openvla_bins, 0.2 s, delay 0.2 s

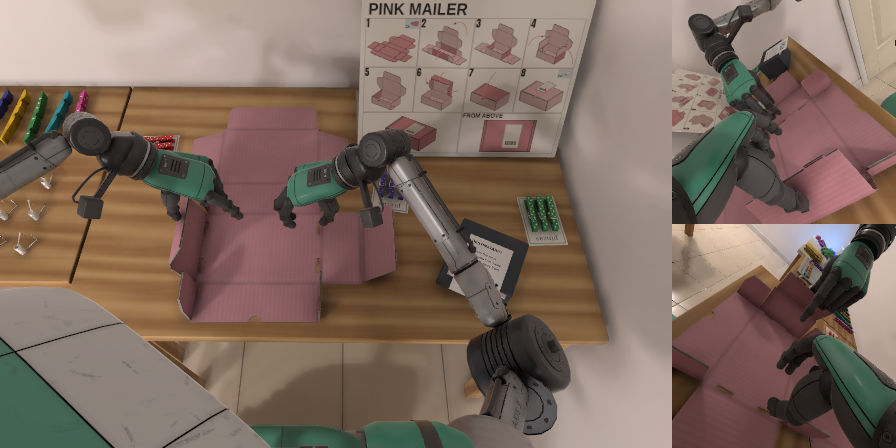R -50 -8 801, -8 48 88, -100 -5 -6, 40, tips 15 20 124, 24 74 125, 6 75 125, -10 41 64, -22 40 58. L -216 -16 762, 7 48 87, -100 2 7, 63, tips 15 7 124, 15 -99 125, 6 -43 75, -10 -41 66, -21 -39 60. Base. Camera 781, 0 -49 -87

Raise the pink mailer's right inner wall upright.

166 131 126 129 116 134 106 128 128 128 128 128 128 128 128 128 128 127 128 129 127 129 140 138 139 128 125 130 163 128 127 128 128 128 128 128 128 128 128 128 128 128 128 128 128 128 128
